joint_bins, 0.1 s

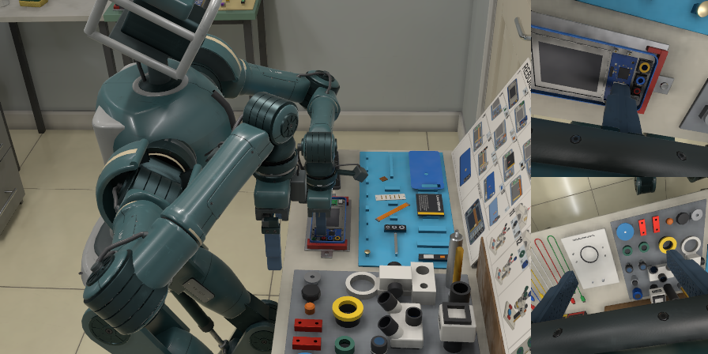R joints 150 75 -109 126 -53 112 -124, 269 -306 326, 0 0 -100, -1 100 0, 110. L joints 61 33 -80 126 -114 98 89, 308 82 28, 0 0 -100, 0 -100 0, 0. Torso joints 334. Base. Camera 397 -1193 1061, -13 81 -57, 99 11 -6

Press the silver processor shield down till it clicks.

128 128 128 128 128 128 128 255 129 127 129 129 130 130 130 1 128 128 128 128
